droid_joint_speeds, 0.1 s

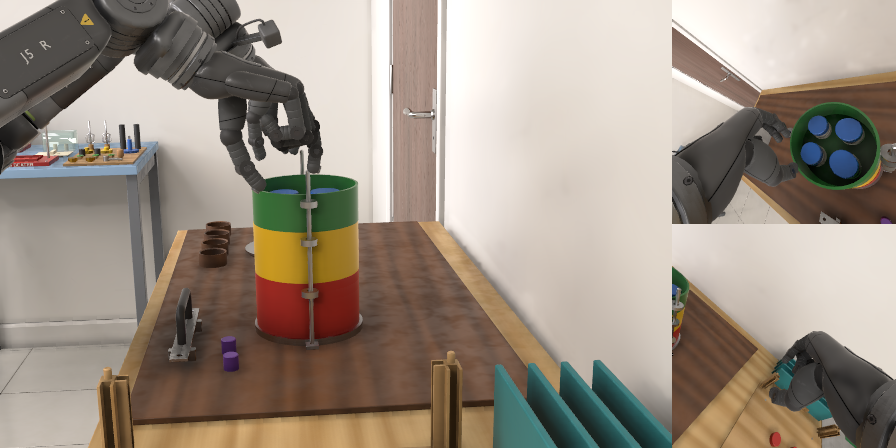R joints 132 69 -91 109 84 -70 34, 522 -303 301, 25 4 -97, 95 17 26, 28, tips 15 17 124, 15 77 126, 7 44 74, -10 40 66, -22 39 59. L joints 137 13 -104 87 92 -104 108, 521 67 268, 0 4 -100, -73 -68 -3, 42, tips 14 -19 124, 24 -75 125, 6 -75 125, -10 -40 63, -22 -39 57. Torso joints 189. Base. Camera 494 -1175 456, 9 97 -24, 100 -9 -2

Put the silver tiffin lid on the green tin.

[0.00, -0.01, 0.00, -0.01, 0.00, 0.00, -0.01, 0.70, 0.000, 0.000, 0.000, 0.000, 0.000, 0.000, 0.000, 0.000, 0.000, 0.000, 0.000, 0.000, 0.000, 0.000, 0.000, 0.21, 0.52, -0.22, 0.68, 0.07, 0.02, -0.06, 0.57, 0.000, 0.000, 0.000, 0.000, 0.000, 0.000, 0.000, 0.000, 0.000, 0.000, 0.000, 0.000, 0.006, -0.005, 0.009, -0.003, 0.000, 0.000, 0.00]
